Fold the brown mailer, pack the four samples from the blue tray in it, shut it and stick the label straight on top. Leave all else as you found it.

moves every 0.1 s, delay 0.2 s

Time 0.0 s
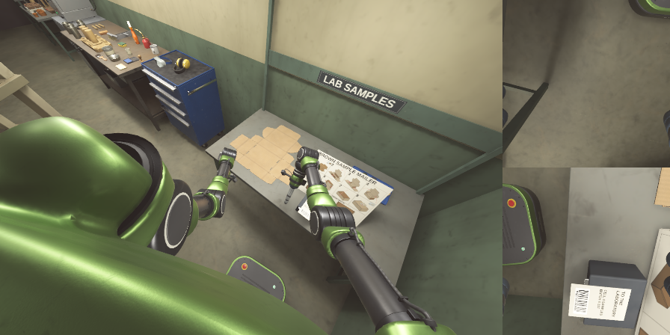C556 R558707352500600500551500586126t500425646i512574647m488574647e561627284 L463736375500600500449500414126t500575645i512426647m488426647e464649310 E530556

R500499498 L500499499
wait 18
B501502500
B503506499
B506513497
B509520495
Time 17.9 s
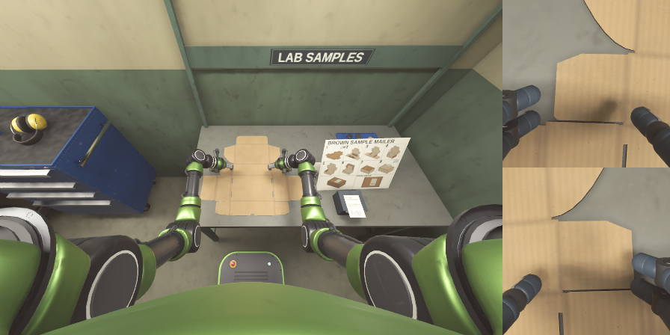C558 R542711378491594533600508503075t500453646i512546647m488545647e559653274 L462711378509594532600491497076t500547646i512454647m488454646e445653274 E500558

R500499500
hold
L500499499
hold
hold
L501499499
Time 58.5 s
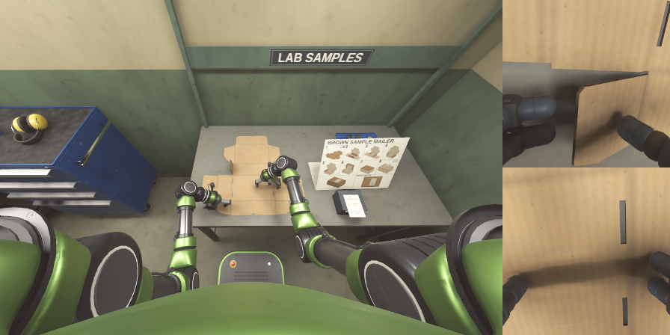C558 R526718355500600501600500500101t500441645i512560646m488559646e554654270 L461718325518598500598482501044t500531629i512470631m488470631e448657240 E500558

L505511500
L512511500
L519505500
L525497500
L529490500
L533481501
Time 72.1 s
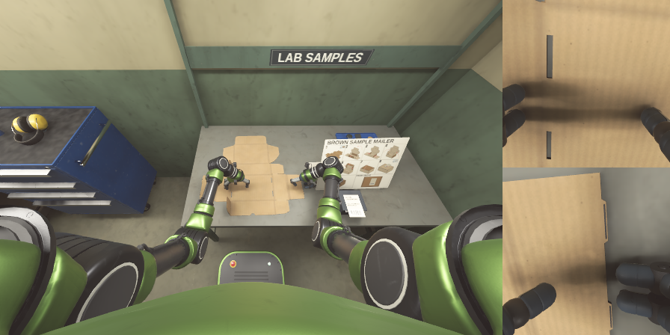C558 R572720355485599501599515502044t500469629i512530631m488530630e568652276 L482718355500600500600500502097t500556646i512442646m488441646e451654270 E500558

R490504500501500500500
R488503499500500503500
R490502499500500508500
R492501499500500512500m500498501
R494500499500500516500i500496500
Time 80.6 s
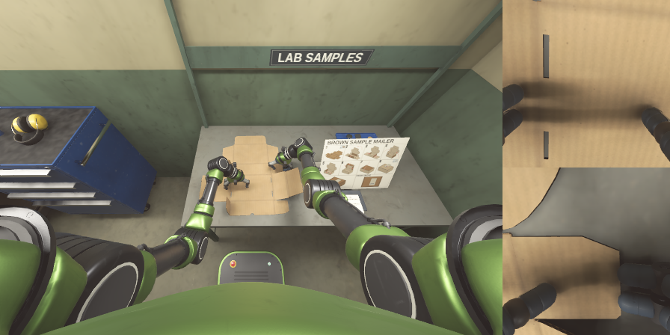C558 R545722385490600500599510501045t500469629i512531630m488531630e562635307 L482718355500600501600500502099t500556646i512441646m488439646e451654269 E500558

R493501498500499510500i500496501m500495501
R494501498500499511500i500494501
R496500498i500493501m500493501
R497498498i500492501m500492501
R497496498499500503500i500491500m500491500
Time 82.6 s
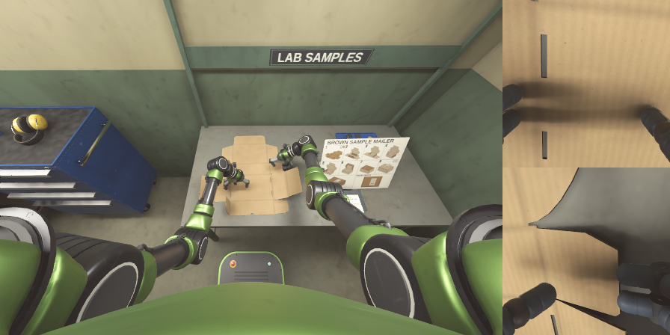C558 R543715385478598500598522502044t500469629i512530630m488530630e563636305 L482718354500600501600500502100t500556646i512440646m488437646e450654269 E500558

R464474496500500497500
R458479496499500498500i500494499
R455488496i500497501m500496501
R455497496i500501502m500499502
R457506497i500504503m500503504
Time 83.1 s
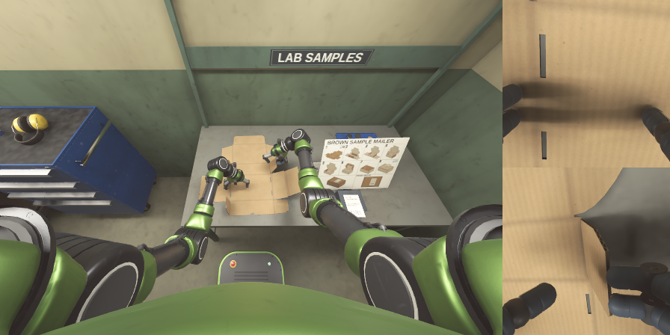C558 R533705385483598500598517502036t500469629i512522627m488522627e559640301 L482718355500600501600500502101t500557646i512440646m488437646e451654269 E500558

R461517497i500507504m500505504
R466528498i500509504m500507505
R471538498i500510505m500510505
R475537499i500505501m500507502
R482531499m500506501
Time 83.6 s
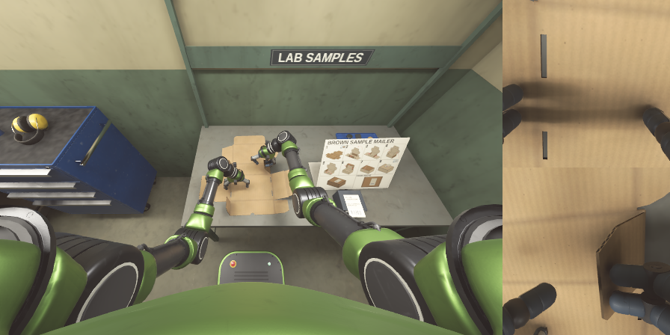C558 R517709385483598499598517502040t500469629i512527631m488526631e553639301 L483718355500600501600500502101t500557646i512440646m488438646e451654269 E500558

R488512499
R492482500i500500499
R499458498
R512447493m500500499
R527450487
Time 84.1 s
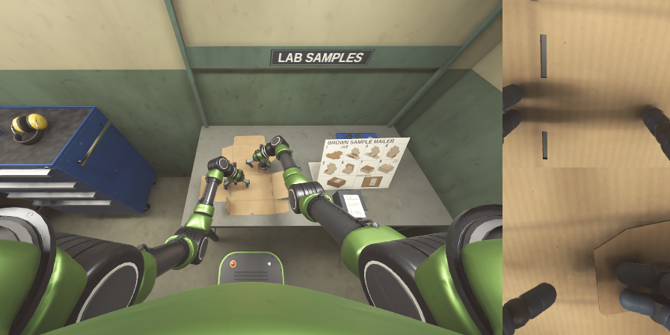C558 R511715384482598499598518502045t500469629i512530631m488532632e549636304 L483718354500600501600500502101t500557646i512440646m488438646e451654269 E500558

R540458482m500498499
R548471476m500498499
R553486469
R554498463
R553505459
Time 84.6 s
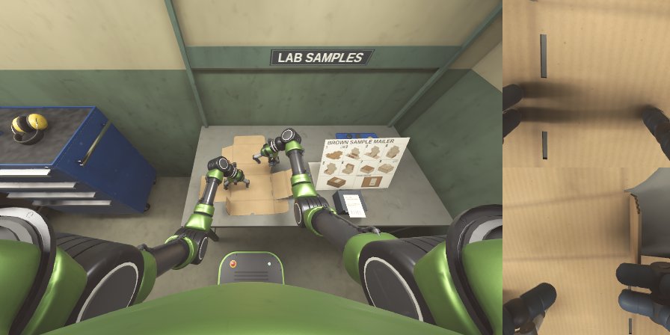C558 R523697379482598500598518502044t500469629i512530630m488531631e554644294 L483718354500600501600500502101t500557646i512440646m488438646e451654269 E500558

R547507454499500499500
R536508447499500498500
R525508440500500497500
R518508436500500496500
R514509434
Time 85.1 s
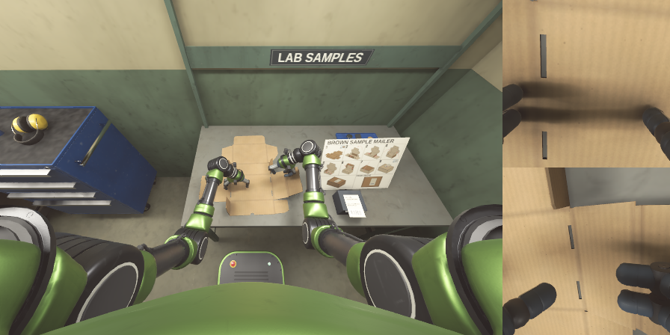C558 R540699363482598500598518502044t500469629i512530630m488530631e560652277 L482718355500600501600500502101t500557646i512440646m488438646e451654269 E500558

R512513436499500496500
R510521440
R507531447499500497500
R504539458
R502542474500499498500
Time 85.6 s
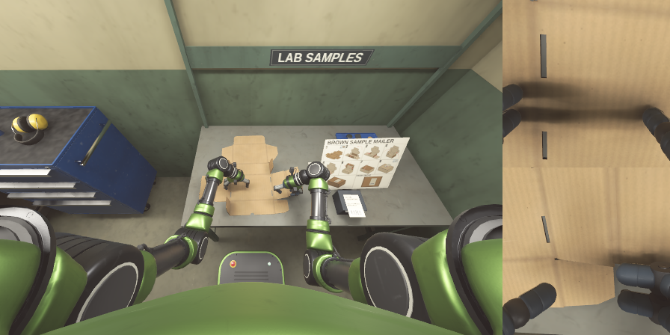C558 R547704335487599500599513501044t500469629i512530630m488530631e558657253 L482718355500600501600500502101t500557646i512440646m488438646e451654270 E500558

R501537488
R500524496
R500512499
hold
hold
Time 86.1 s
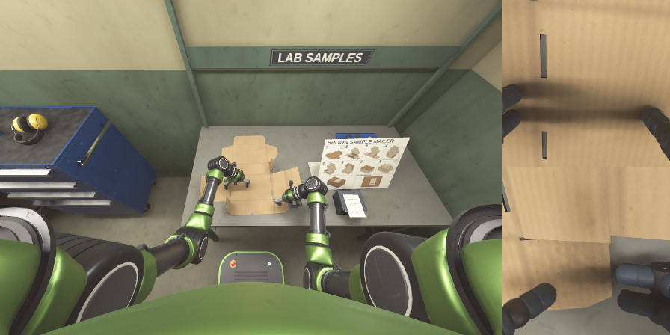C558 R548718327489599500599511502044t500469629i512530630m488530631e557658243 L482718355500600501600500502101t500557646i512440646m488438646e451654270 E500558

hold
R499507502
R497513503500499499500
R495515503
R492511501
R490506500500499501500
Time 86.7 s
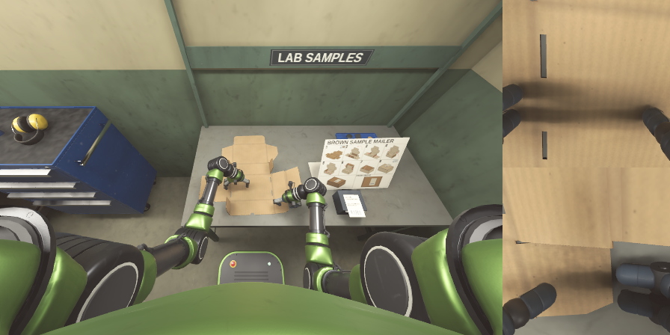C558 R548720327490599500599510502044t500469629i512530630m488530631e557658243 L482718355500600501600500502101t500557646i512440646m488438646e451654270 E500558

R489503499500500503500
R490502499499500506500
R492501499499500509500m500496501
R494501499499500511500i500494501
R495501499499500512500i500492501m500492501
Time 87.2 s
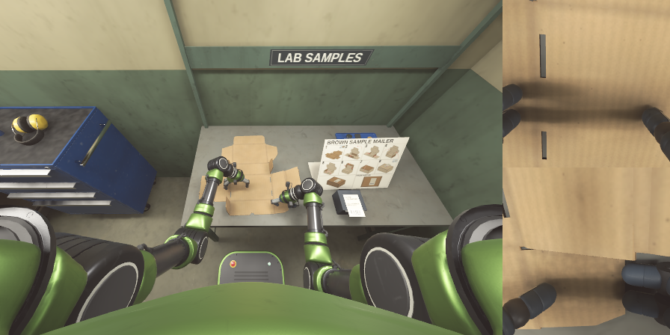C558 R545722328489599500599511503049t500469629i512535630m488535630e557658244 L482718355500600501600500502101t500556646i512440646m488437646e450654270 E500558

R496500499499500510500i500491500m500491500
R497498499i500489500m500489500
R497497499i500489500m500488500
R497494500500499502500i500489499m500489499 L500508497t500501500m500507501
R496489500i500489498m500489498 Lt500499500i500505501
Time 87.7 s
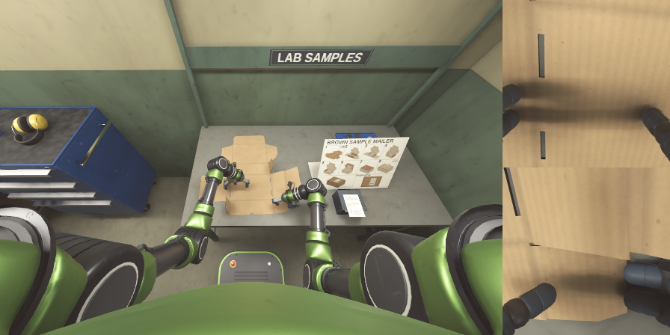C558 R544721328477597499597523503049t500469629i512535631m488535631e557658245 L482718355500600501600500502102t500557646i512439646m488436646e450654270 E500558

R495486500 Lm500508501
R495488500i500489497m500489497
Lt500501500
Rm500490496 Li500505501m500506501
R496499501i500490496
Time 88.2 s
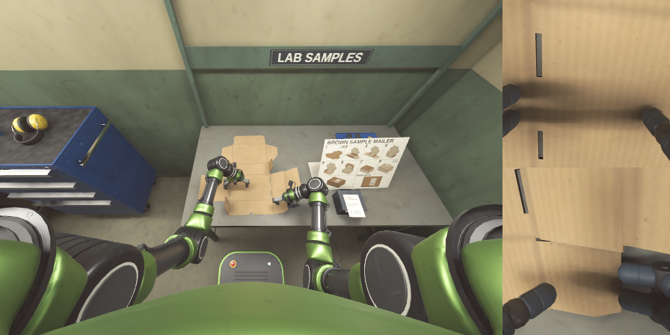C558 R544717327476597499597524503045t500469629i512531632m488531632e557658245 L482718355500600501600500501102t500556646i512439645m488437645e450654270 E500558

Li500504501
hold
Lt500502500
hold
R493495501500500500500i500492498
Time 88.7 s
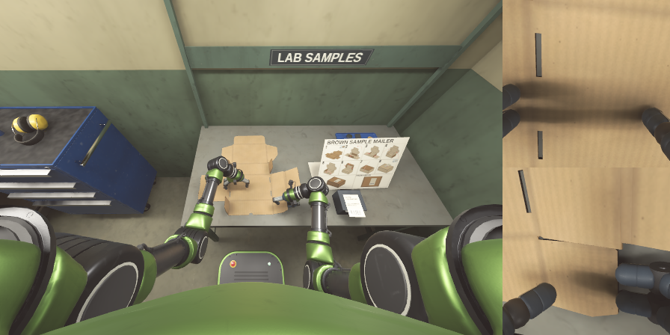C558 R544716327476597499597524503043t500469629i512529630m488529630e557658244 L482718355500600501600500501102t500556645i512438645m488437645e450654270 E500558

R488485501500500498500m500493498
R480475500501499496500
R472471500501499495500i500493498
R465473500501499496500i500493499
R460479499m500495500
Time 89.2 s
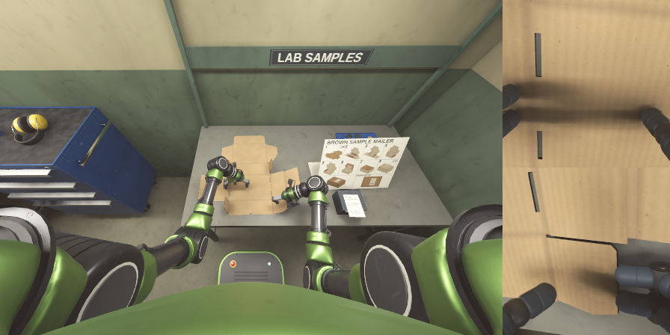C558 R542713327478598499598522502043t500469629i512529630m488529630e556658243 L482719355500600501600500501101t500556645i512438645m488437645e450654270 E500558

R457488499i500496501
R455497499i500499502m500500502
R457507498i500502503m500503503
R461519498i500505504m500506504
R467530498i500507505m500508505
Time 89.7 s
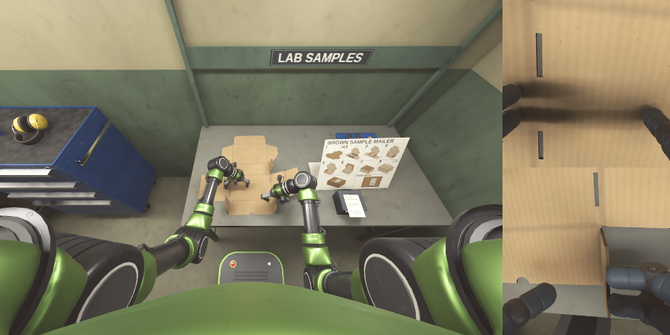C558 R528704327483599500599517503036t500469629i512522627m488522627e557658242 L482719355500600501600500501101t500557645i512439645m488438645e451654270 E500558

R471539498i500509505m500509504
R477536499500500501500i500506502
R483530499i500505501m500502499
R489511499
R493485499
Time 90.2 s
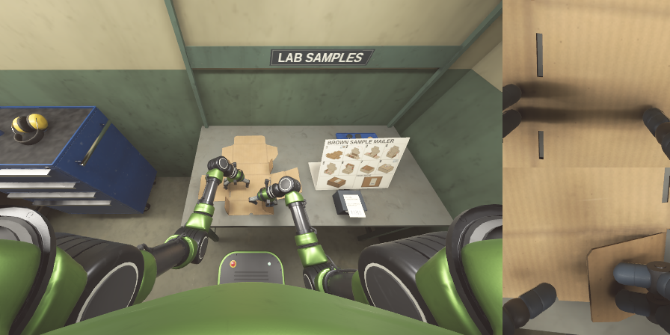C558 R515714326483598499598517503043t500469629i512529632m488529631e558658243 L482718355500600501600500501101t500557645i512439645m488438645e451654270 E500558

R496463501i500501500
R500451502i500500499
R505448505
R511448509i500498499
R513457509i500498499
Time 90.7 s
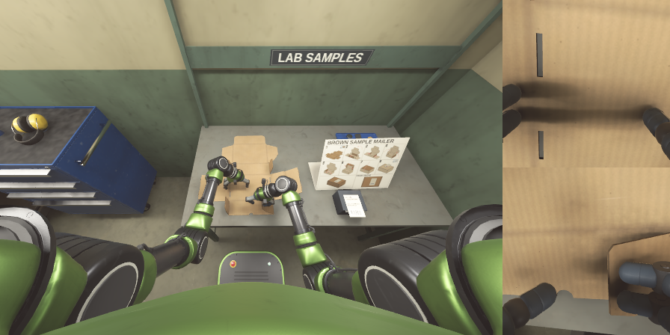C558 R512709327482598500598518503045t500469629i512532632m488530630e558658243 L482718355500600501600500501101t500557645i512439645m488438645e451654270 E500558

R510473507
R505488503
hold
hold
hold
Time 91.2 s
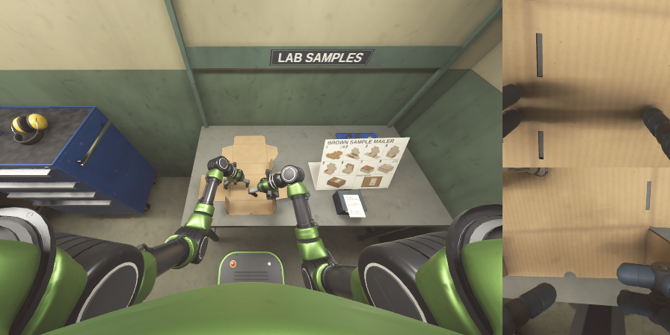C558 R515694329482598500598518503044t500469629i512530631m488530630e557658247 L482718355500600501600500501101t500557645i512439645m488438645e451654270 E500558

hold
hold
Rt500494506i500505506m500505506
Rt500480514i500518514m500519514
Rt500465516i500534516m500534516
Rt500466511i500537510m500537510
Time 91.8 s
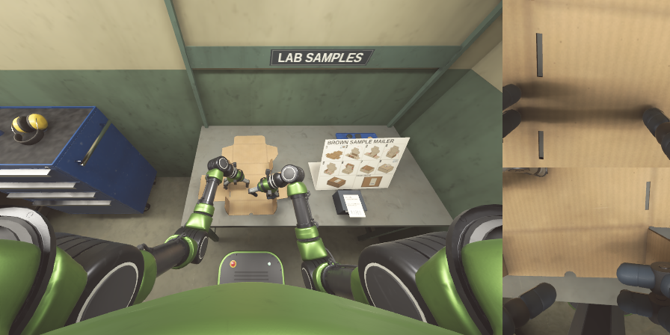C558 R515694329482598500598518503046t500468630i512531632m488531632e557658247 L482718355500600501600500501101t500557645i512439645m488438645e451654270 E500558

hold
Rt500490500i500512499m500512499
Rt500494499
Rm500501500
R501500499t500503499i500496500m500495500 L501507496
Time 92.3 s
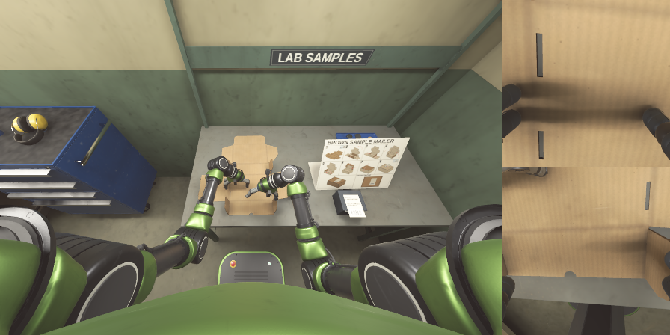C558 R515694329482598500598518503126t500430646i512572647m488572647e557658247 L482718355500600501600500501101t500557645i512439645m488438645e451654270 E500558

R503500498503501499500t500512500i500488500m500487500 L499501497t500502500i500503501m500504501
R506500497506501499500i500488500 L496494498t500504500i500501501m500502501
R509501496509501499500t500511500i500489500m500489500 L494488498t500505500i500500501m500501501
R510500495510501499500t500511500i500489500m500488500 L493480499t500495500i500507501m500507501
R510500495510502499500t500511500i500488500m500488500 L494471499t500488500i500513501m500514501
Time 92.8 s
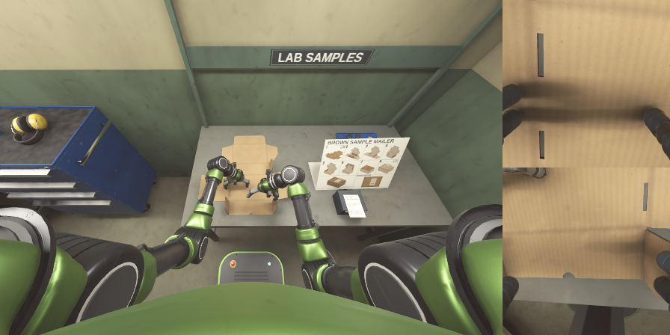C558 R516694329483598502598517503111t500435646i512563647m488563647e557658244 L482718354500600500600500501102t500558645i512440646m488439646e451654269 E500558

R510500495510502499500t500511500i500489500m500488500 L496464499i500513500
R510501495510502499500t500511500i500489500m500488500 L498458500t500488500i500512500m500512500
R510501496510501499500t500511500i500488500m500488500 L499457501t500488500i500511500m500512500
R510501496510501499500t500511500i500488500m500488500 L499462505t500488500i500512500m500512500
R510501496510501499500t500511500i500488500m500488500 L497470509499500499500t500488500i500512500m500512500
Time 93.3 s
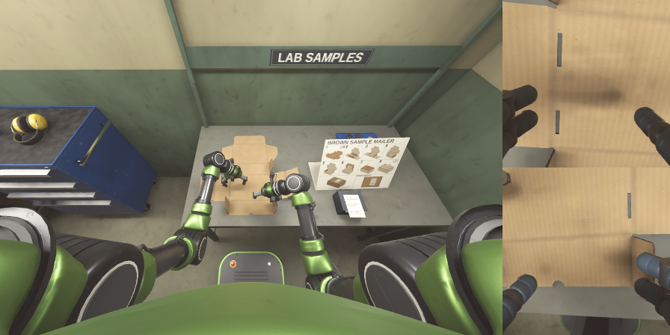C558 R520694328484598514599516503083t500449646i512549647m488548647e559657235 L480709354501600500600499501081t500550645i512452647m488452647e450655268 E500558

R510501496510502499500t500512500i500488500m500488500 L494481516t500488500i500512500m500512500
R510501495510502499500t500512500i500489500m500494500 L492489522498500498500t500496500i500503500m500503500
R510501495510502498500t500505500i500495500m500495500 L491495526498500498500t500489497i500509498m500509498
R510501495510502498500t500502500i500499500m500499500 L491497527498500497500t500497500i500503500m500504500
R510501495510502499500t500507498i500495499m500493499 L490498528498500497500t500496500i500505500m500505500
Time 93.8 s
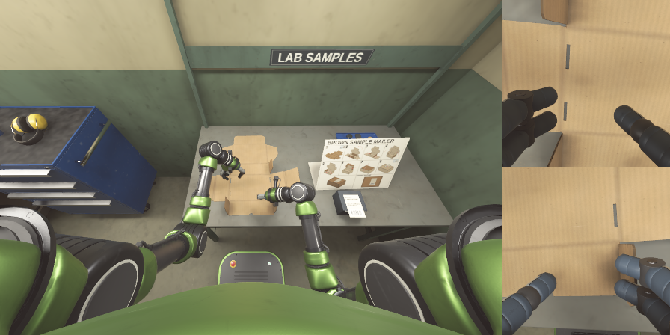C558 R524694327486595528599514503049t500466646i512532647m488531647e559656226 L479696358502600500600498501047t500532646i512468647m488468647e450653274 E500558

R510501495510502499500t500503500i500497500m500497500 L490498527t500496500i500504500m500504500
R510501496510501499500t500508498i500494499m500495499 L490498528498500498500t500484495i500512497m500512497
R510501496510501499500t500499500i500499500m500501500 L490498528499500498500t500497500i500503500m500503500
R510501496510501499500i500501500m500501500 L491498528499500498500t500505502i500498501m500498501
R510501495510502499500t500497501 L490498528499500498500
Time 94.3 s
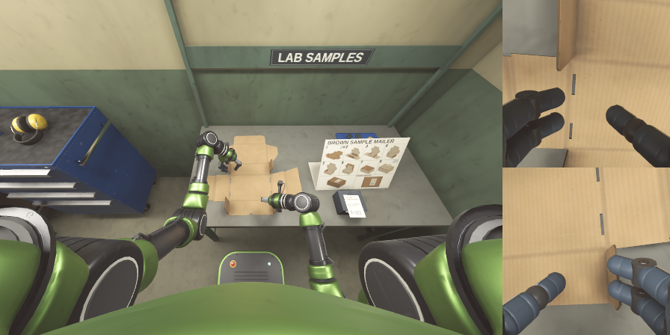C558 R528695325488590542599512503034t500474645i512526646m488525646e560653216 L475695370505600496600495501030t500523644i512476646m488476646e449648286 E500558

R510501495510502499500i500501500 L490498528499500497500t500506501
R510501495510502499500 L491498526498500497500t500502500
L494498518
R504500498504501499500
hold
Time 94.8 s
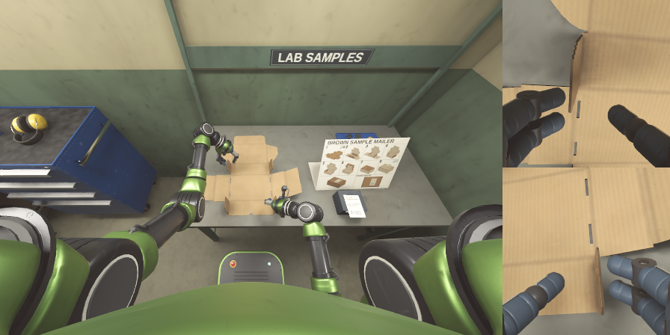C558 R532695324490584553599510502036t500473645i512526646m488526646e559650208 L471695381508599494600492501035t500527646i512474647m488475647e447641299 E500558

hold
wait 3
R500500498 L499500499
hold
hold
L500499498
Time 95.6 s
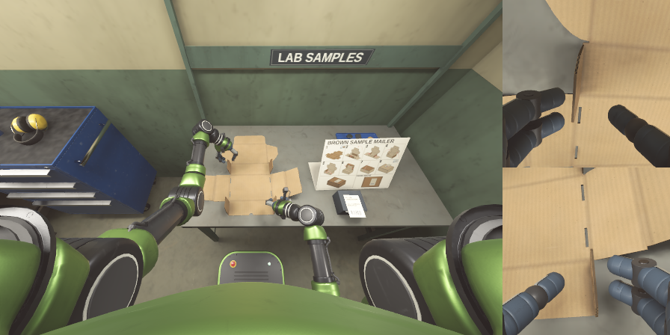C558 R533695324492582557600509502036t500473646i512526646m488526646e559649206 L470694384510599493600490502036t500527645i512474647m488475647e447639301 E500558

hold
hold
hold
R501511499 L500511499
R501522499t500504500i500496500m500496500 L500522499t500496500i500504500m500504500
R500530499500500499500t500505500i500490500m500490500 L500531499500500501500t500490500i500505500m500505500
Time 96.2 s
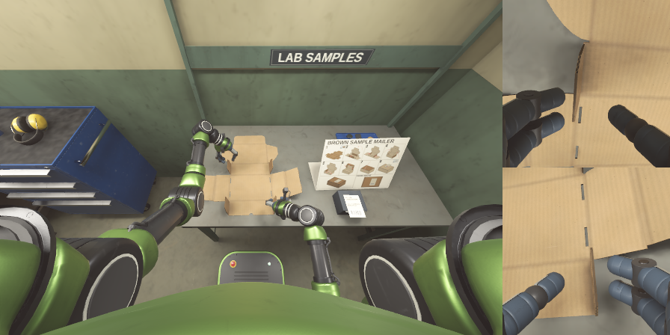C558 R533695324492582557600509502036t500473646i512526646m488526646e559649206 L470694384510599493600490502036t500527645i512474647m488475647e447639301 E500558

R500530499t500505500i500494500 L501531499501500502500t500495500i500505500m500505500
R499529499500499498500t500505500i500495500m500496500 L502530499501500503500t500495500i500505500m500505500
R499526499500500497500t500505500i500497500m500497500 L502526499501500503500t500497500i500505500m500505500
R499518499t500503499i500498500 L501518499t500499500i500501500m500501500
Rt500510496i500492497m500491497 Lt500493497i500505498m500505498
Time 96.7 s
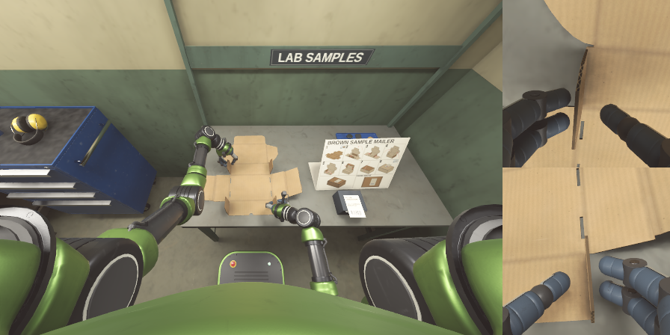C558 R534706324493582557600508502023t500478646i512519646m488517646e559649206 L470705384508599493600492502024t500520645i512479647m488480647e447638302 E500558

Rt500504499i500497499m500498499 L500503499t500499500i500502500m500502500
Rt500509497i500493498m500494498 Lt500494498i500505499m500505499
Rt500500502i500499502m500499502 Lt500500502i500501501m500501501
Rt500500502i500499502 Lt500497501i500504501m500504501
Rt500499503i500499502m500499502 Lm500504501
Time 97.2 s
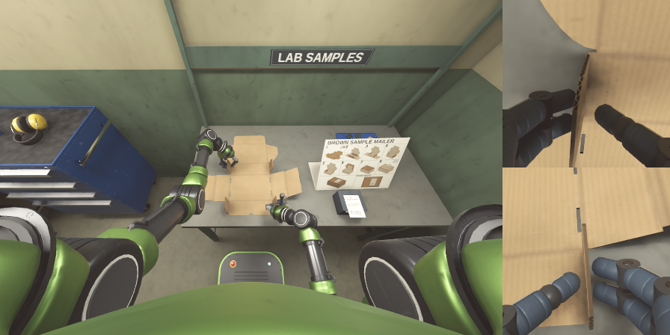C558 R533710324494582557600506502009t500487643i512513645m488513645e560650207 L470710384506600493600494502014t500516644i512484646m488484646e448638303 E500558

Rt500502501i500496500m500496500 Lt500496500i500505500m500505500
Rt500504500i500495500m500495500 Lt500495500i500506500m500506500
Rt500505500i500495500m500495500 Lt500495500i500506500m500506500
Rt500505500i500495500m500495500 Lt500495500i500505500m500506500
Rt500504498i500496498m500496498 Lt500497499i500503499m500503499
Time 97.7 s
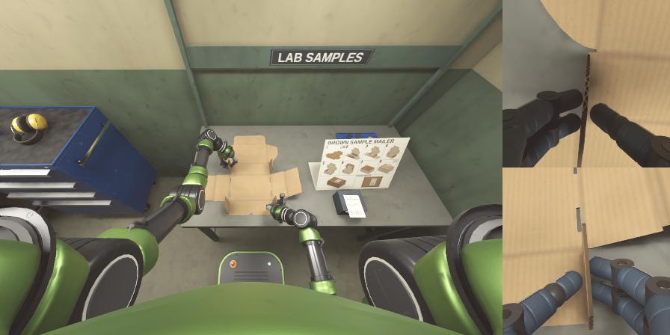C558 R533710324494582557600506502005t500488646i512510647m488510647e560650207 L470710384506600493600494502006t500512645i512488647m488489647e448638303 E500558

Rt500513492i500489494m500489494 Lt500488494i500510495m500510495
Rt500522486i500482490m500482490 Lt500479487i500517491m500517490
Rt500525484i500480489m500480489 Lt500475484i500520489m500521488
Rt500523486i500481490m500481490
Lt500477486i500520490m500521489
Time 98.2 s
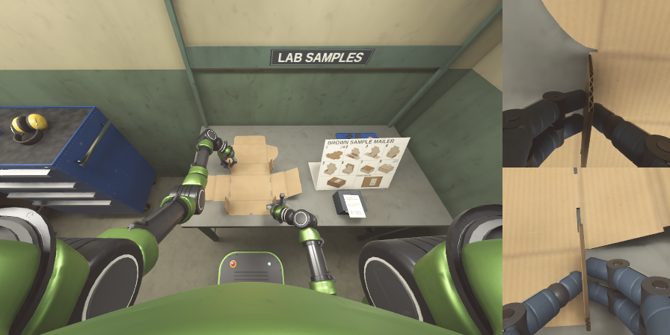C558 R533710324494582557600506502000t500492644i512507646m488506646e560650207 L470710384506600493600494501000t500508645i512493646m488493647e448638303 E500558

hold
hold
R498497504493499498500 L501498495507500502500
R498495508486499497500 L502496491514499503500
R497492512480499496500 L503494487521499505500
R498492512477499495500 L503493485523499505500
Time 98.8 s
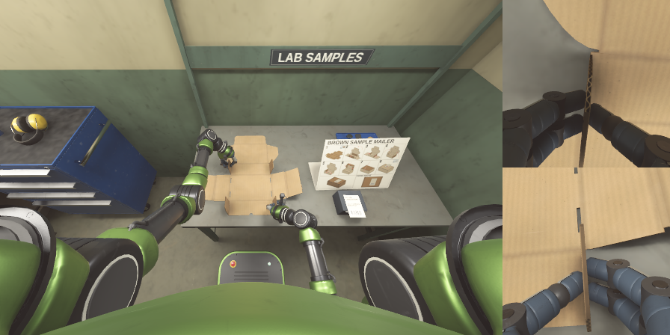C558 R533710324495583556600505502000t500492644i512507646m488506646e560650208 L470710384506600495600494501000t500507644i512493646m488493646e448638302 E500558

R498492513476500496500 L503494484524500504500
R499493514475500497500 L502495484524500502500
R499493515475500499500 L501496484525500500500i500521488
R499494515475500500500t500522487i500483492m500479489 L501497483525500500500
R499495515475500500500 L502498483525500500500
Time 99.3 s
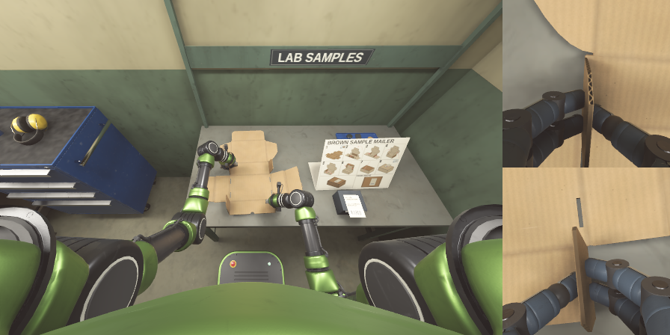C558 R533708328499596529600500502000t500492644i512506645m488507646e559656226 L471708380500597525600500502000t500507644i512492647m488493646e449651280 E500558

R499496516475500500500 L502499482525500500500
R499497516475500500500m500478488 L502499483525500500500
R499498516475500500500 L501500483525501500500
R499500516475501499500 L501501483526501500500
R499501516475501499500 L501503483526500500500i500522488m500519490
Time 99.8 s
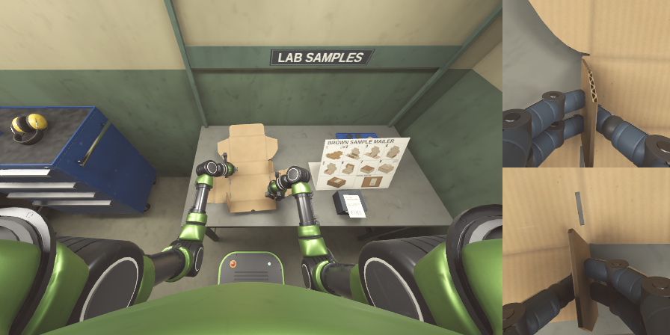C558 R533707333500600495600500502000t500492644i512505645m488508647e557657250 L471707375499584555600500502000t500507644i512492647m488494646e448657258 E500558

R499503516475501500500 L501504483526500500500
R499504515476500500500 L501505484524500500500
R500503510483500500500 L500504488517500501500
L500503492510500500500
R500502501
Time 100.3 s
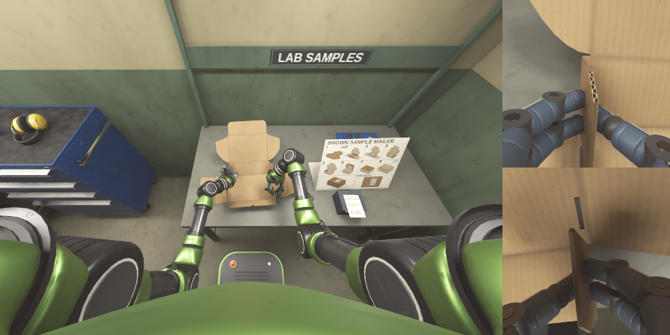C558 R533707339501593462600500502000t500492644i512505645m488507646e556653274 L472707370499560580600499501000t500507644i512493647m488494645e447657241 E500558

hold
hold
hold
R500504504502500501500 L503505494496495501500
R501508509505499501500i500484493m500477487 L506509490492489501500
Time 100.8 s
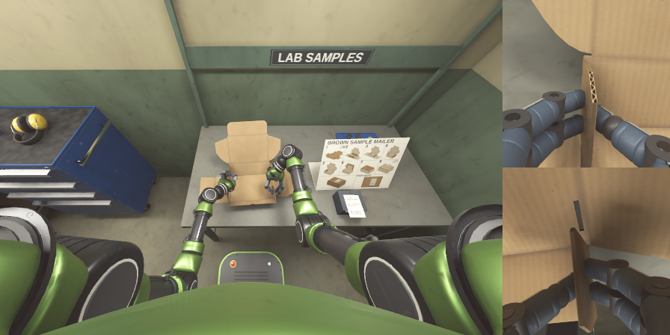C558 R533707340501589455600500502000t500492644i512505645m488507646e555651280 L471708368499553585600500501000t500507644i512493647m488494645e446657237 E500558

R501510512507498501500 L508512487489484500500
R502512513508497500500 L510515486489481498500
R501514512509498500500m500479489 L510517487490479496500
R500515511510499500500i500482491m500480490 L511518489492479495500
R499515508511500501500 L509517491499482497500i500519491m500521489
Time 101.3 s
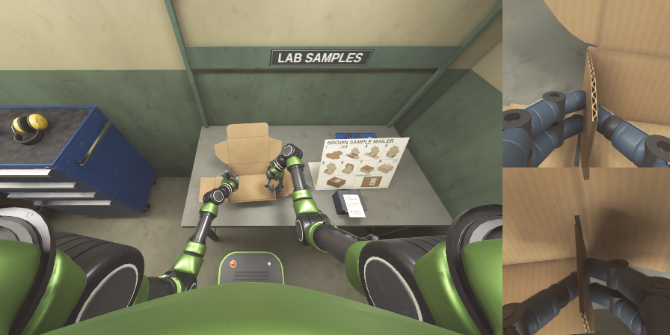C558 R533708344501591459600500504000t500492644i512506646m488506645e555650282 L472709367489559580599501513000t500507644i512494645m488493646e445657238 E500558

R499514507511500501500t500522487i500480489m500481492 L507517492505487500500
R499511504 L505514494506493501500
Rt500517491i500484492m500485494
R499505500504501500500t500506497i500494497m500495498 L501509498
R500504499504501500500t500499500i500501500m500501500
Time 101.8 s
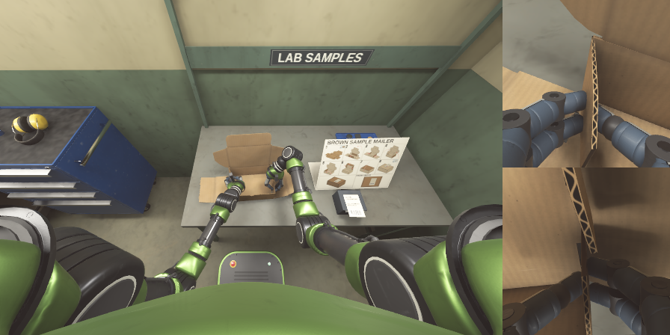C558 R533712348501596472600500505000t500493643i512507647m488507645e555651280 L475712364471559575593498538000t500507644i512494645m488493646e444657238 E500558

R500502498505500501500t500498500i500502500m500502500
R500500498504500501500t500497500i500503500m500502500
R500499498504500501500t500496500i500504500m500503500
R500497499504500500500t500485501i500514499m500514500
R500497499504500500500t500484502i500516500m500516501
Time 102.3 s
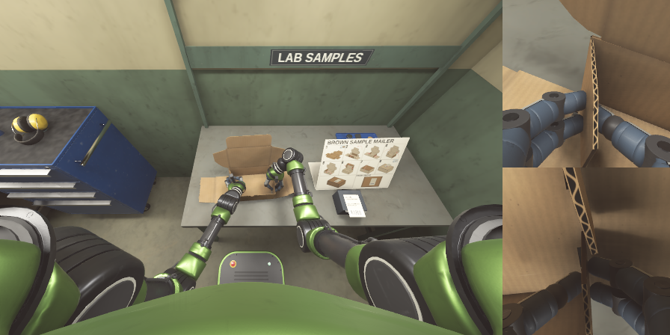C558 R533712348501597477600500505002t500491643i512510647m488509645e555652276 L476712363470558576592497538000t500507644i512494645m488493646e444657238 E500558

R500497498504500500500i500513500
Rm500507501
hold
R500499500t500498500
hold
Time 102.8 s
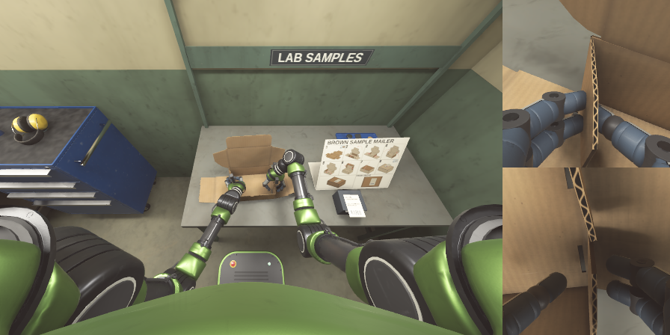C558 R533711348501598482600500505034t500475645i512526647m488525646e556654273 L476712363470558576592497538000t500507644i512494645m488493646e444657238 E500558

hold
hold
hold
R500500501
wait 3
R500477499507499501500t500496500i500504499m500505500
